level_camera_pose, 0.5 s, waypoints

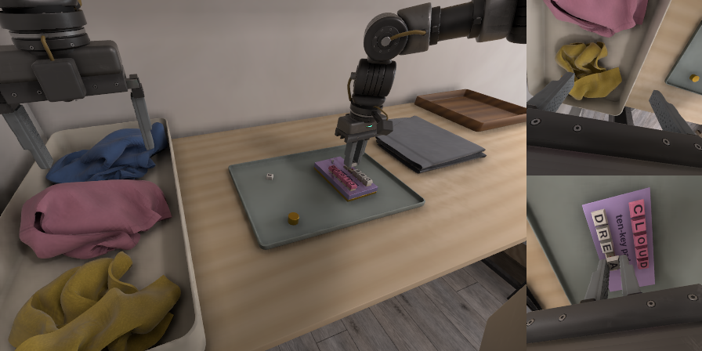R 236 360 560, 0 100 0, -92 0 -39, 17. L -214 171 292, 0 100 0, 91 0 41, 110. Camera 423, 1 59 81, 100 -1 0
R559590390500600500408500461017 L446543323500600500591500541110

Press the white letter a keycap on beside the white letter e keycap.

R560592390500600500408500462000
